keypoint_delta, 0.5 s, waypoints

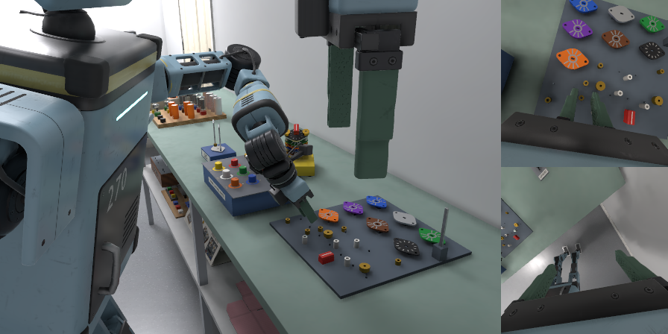R 78 106 326, 0 100 0, -2 0 -100, 110. L 116 485 889, 46 86 19, 38 0 -92, 25. Base. Camera 547, -2 37 93, 100 4 0

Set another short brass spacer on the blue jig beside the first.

R500500500 L498537501 B500500500
